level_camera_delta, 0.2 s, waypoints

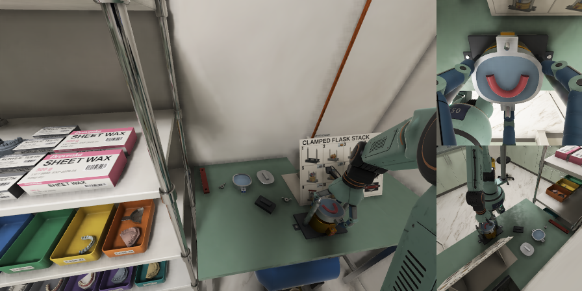R 418 545 340, 0 100 0, 93 0 -37, 96, tips 0 -59 147, 48 27 146, -47 27 146. Base. Camera 663, 0 60 80, 100 0 0

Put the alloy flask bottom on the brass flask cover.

R500503499500500500485t500523498i467482493m533483493 B500500500
